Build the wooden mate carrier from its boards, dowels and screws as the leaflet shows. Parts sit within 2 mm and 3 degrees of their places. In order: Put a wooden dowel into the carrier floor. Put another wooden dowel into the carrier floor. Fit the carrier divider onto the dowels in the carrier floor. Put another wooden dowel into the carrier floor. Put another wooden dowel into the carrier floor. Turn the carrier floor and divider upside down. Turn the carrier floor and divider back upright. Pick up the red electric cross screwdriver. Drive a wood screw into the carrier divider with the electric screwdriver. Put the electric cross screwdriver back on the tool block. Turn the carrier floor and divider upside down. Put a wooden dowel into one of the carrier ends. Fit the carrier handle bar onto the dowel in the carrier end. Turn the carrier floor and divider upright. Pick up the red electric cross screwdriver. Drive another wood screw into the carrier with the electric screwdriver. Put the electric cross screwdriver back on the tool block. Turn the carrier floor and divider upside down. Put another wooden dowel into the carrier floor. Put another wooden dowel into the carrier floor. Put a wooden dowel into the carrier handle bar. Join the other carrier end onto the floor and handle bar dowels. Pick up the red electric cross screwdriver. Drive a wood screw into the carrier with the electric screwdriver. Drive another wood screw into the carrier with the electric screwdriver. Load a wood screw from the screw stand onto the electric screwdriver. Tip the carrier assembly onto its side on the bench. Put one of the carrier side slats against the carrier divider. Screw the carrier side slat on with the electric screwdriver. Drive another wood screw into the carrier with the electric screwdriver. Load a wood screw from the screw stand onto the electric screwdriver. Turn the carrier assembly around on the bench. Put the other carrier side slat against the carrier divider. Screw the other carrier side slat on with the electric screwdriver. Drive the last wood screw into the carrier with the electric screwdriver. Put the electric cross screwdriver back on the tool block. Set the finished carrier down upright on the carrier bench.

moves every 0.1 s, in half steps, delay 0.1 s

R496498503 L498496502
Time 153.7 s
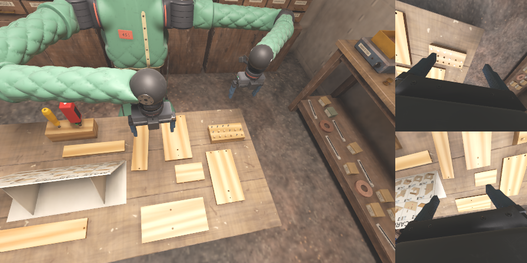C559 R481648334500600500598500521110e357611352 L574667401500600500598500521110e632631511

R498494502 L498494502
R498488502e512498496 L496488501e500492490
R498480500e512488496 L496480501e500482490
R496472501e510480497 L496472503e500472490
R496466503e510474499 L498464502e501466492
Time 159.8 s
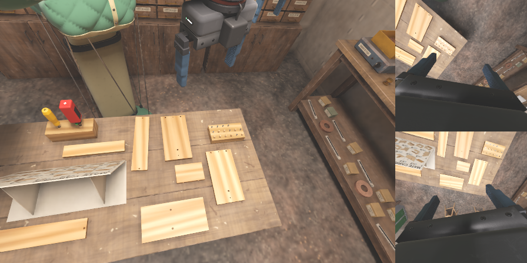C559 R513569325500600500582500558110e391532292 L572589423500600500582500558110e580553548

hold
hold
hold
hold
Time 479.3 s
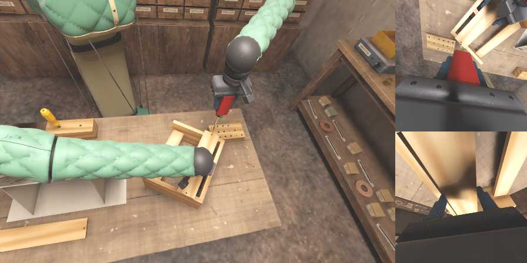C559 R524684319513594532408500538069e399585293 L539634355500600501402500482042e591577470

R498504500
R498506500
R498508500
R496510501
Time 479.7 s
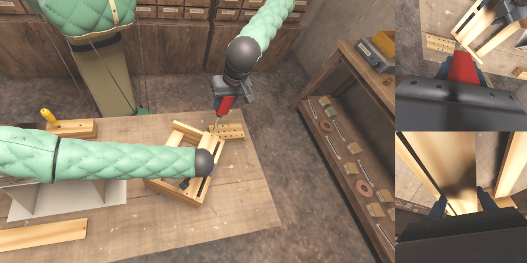C559 R525686319513594532407500538069e399586294 L539633355500600501402500482042e591577470

R496516501
hold
hold
hold
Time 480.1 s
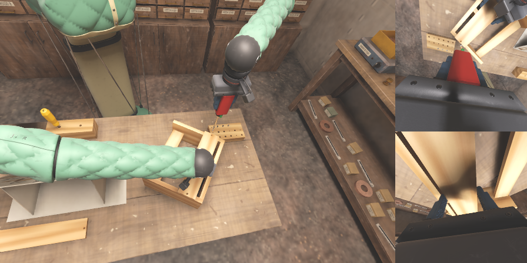C559 R525686319513594532407500538069e400586294 L539633355500600501402500482042e591577469

hold
hold
hold
hold
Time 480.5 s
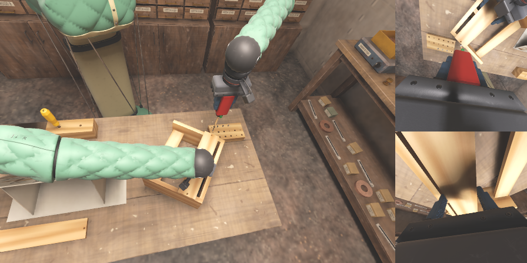C559 R525686319513594532407500538069e400587294 L539634355500600501402500482042e591577469

hold
hold
L498508500
L498520500
L498528500498500500500
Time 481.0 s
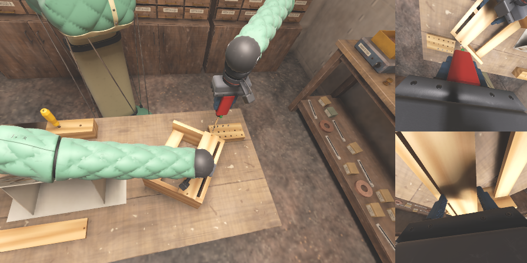C559 R525686319513594533407500538069e400587294 L539635355500600501402500482042e591578469

L500526498
L498524500
L498522500
L496510501
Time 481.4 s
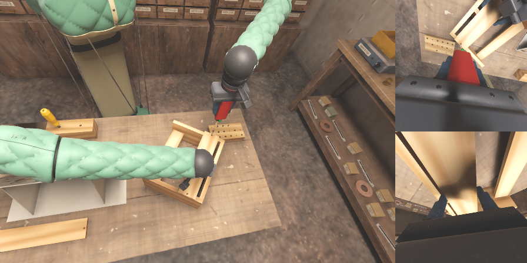C559 R525686319513594533407500538069e400587294 L539642355500600500402500482042e590581470

hold
L496494501
hold
hold
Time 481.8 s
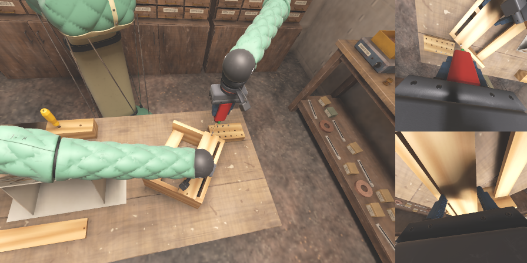C559 R525686319513594533407500538069e400587294 L539643355500600500402500482042e590581470

L498502500
L498510500
L498516500
L496514499
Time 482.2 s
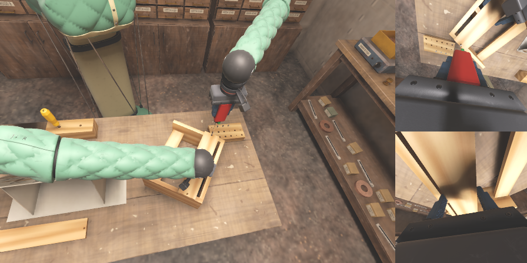C559 R525686319513594533407500537069e400587294 L539645355500600500402500482042e590582470

L496512501
L496512501
L498514502
L498514500
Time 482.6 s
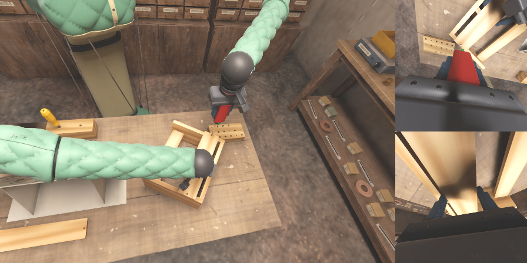C559 R525686319513594533407500537069e400587294 L539645355500600500402500482042e590582470

hold
L498516500
hold
L496516501
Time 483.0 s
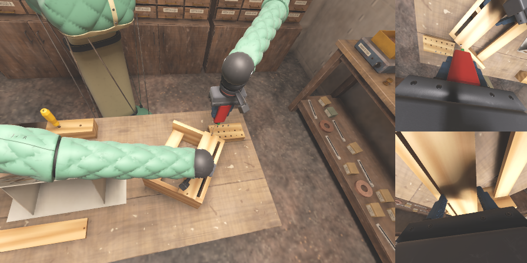C559 R525686319513594533407500537069e400587294 L539645355500600500402500482042e590583470

hold
hold
L498514500
hold
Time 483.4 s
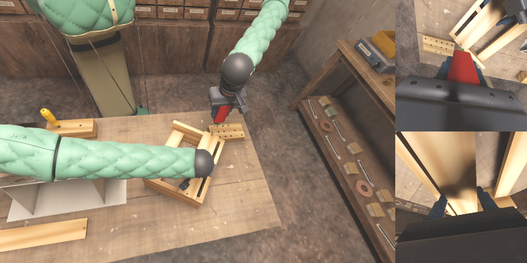C559 R525686319513594533407500537069e400587294 L539646355500600500402500482042e590583469

hold
hold
hold
hold
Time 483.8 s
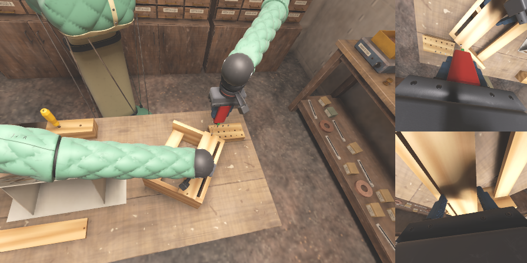C559 R525686319513594533407500537069e400587294 L539646355500600500402500482042e590583469

hold
L498508500
hold
hold
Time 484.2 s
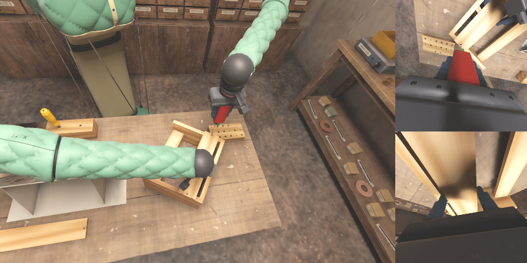C559 R525686319513594533407500537069e400587294 L539646355500600500402500482042e590583470

hold
hold
L496512501
L496518501
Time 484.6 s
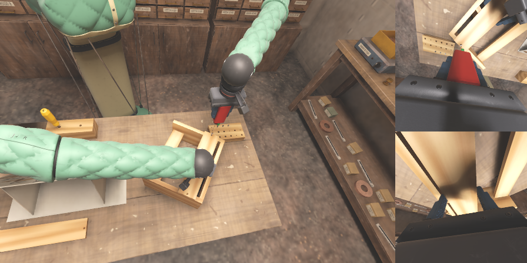C559 R525686319513594533407500537069e400587294 L539646355500600500402500482042e590583470

L498524500e497508490
L498528500
L498530500
hold
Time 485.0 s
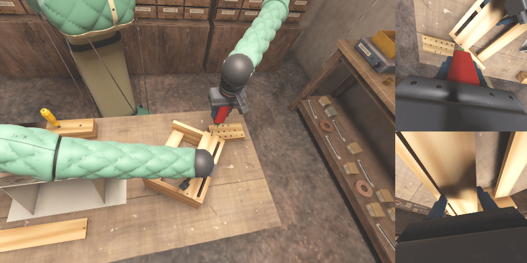C559 R525686319513594533407500537069e400587294 L539646355500600500402500481042e590582469

L498530500
L498530500
hold
L498530500
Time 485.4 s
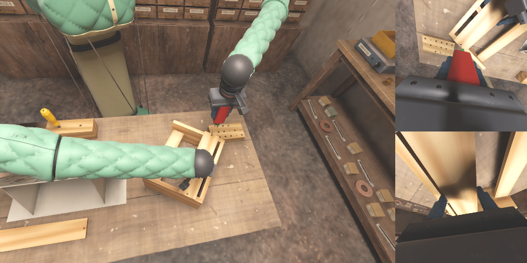C559 R525686319513594533407500537069e400587294 L539647354500600501402500481042e590583469

hold
L496530503
L496530503
hold
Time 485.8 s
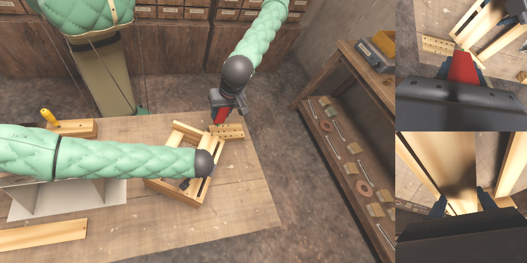C559 R525686319513594533407500537069e400587294 L539647355500600501402500481042e590583469

L498530500
hold
L498530500
hold
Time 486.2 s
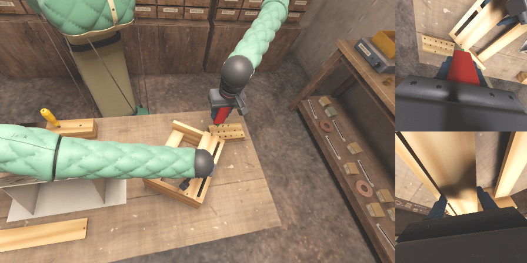C559 R525686319513594533407500537069e400587294 L539647354500600501402500481042e590583469

L496530503
hold
L496530501
L498530500
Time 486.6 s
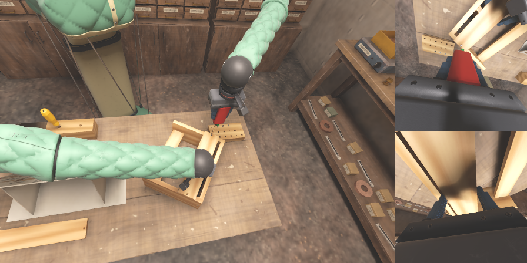C559 R525686319513594532407500537069e400587294 L539648355500600500402500481042e590583469

hold
L498530502
hold
L496530503
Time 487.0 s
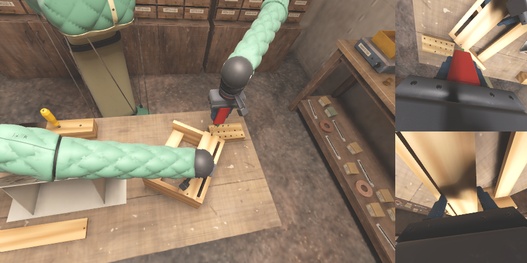C559 R525686319513594532407500537069e400587294 L539648354500600501402500481042e590583469

L496530501
hold
L498530500
hold
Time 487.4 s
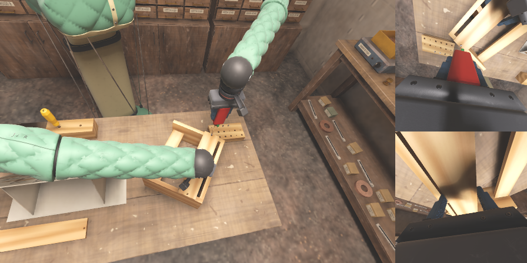C559 R525686319513594532407500537069e400587294 L539648354500600501402500481042e590583469

L498530502
L496530503
hold
L496530501
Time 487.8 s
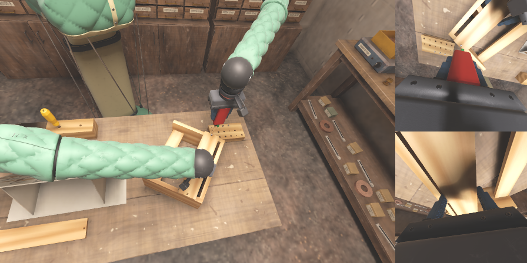C559 R525686319513594532407500537069e400587294 L539649355500600500402500481042e590584469

L498530500
hold
L498530502
L496530503
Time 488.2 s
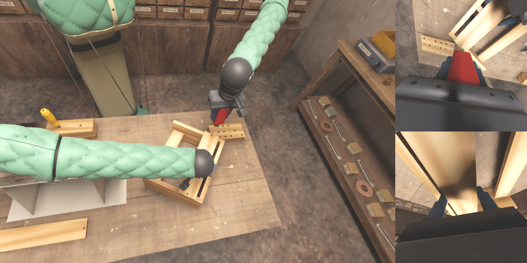C559 R525686319513594532407500537069e400587294 L539649354500600501402500481042e590584469

hold
L496530501
L498532500
hold
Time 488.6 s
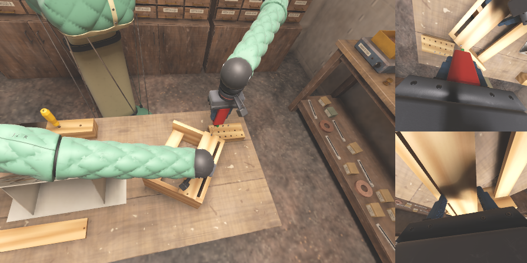C559 R525686319513594532407500537069e400587294 L539649354500600501402500480042e590584469

hold
hold
L496532503
hold
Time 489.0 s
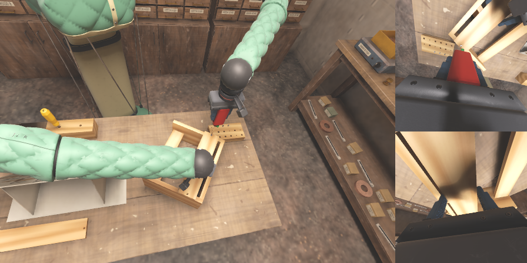C559 R525686319513594532407500537069e400587294 L539650354500600501402500480042e590584469

hold
L498532500
hold
hold
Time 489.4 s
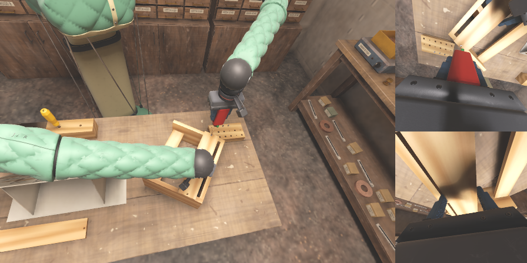C559 R525686319513594532407500537069e400587294 L539650354500600501402500480042e590584469

L496532503
hold
L496532503
hold
